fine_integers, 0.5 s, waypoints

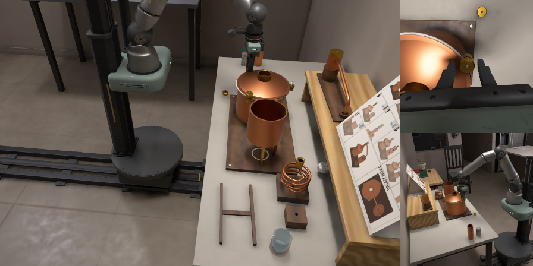R 523 -106 884, -1 0 -100, -10 99 0, 40. Base. Camera 432 -1342 1596, -7 74 -67, 99 10 1
52307,-10595,88392,1604,-31300,-17,4008,0,0,0

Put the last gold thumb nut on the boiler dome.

51233,-10258,90953,2826,-31202,-5,4008,-3,2,2
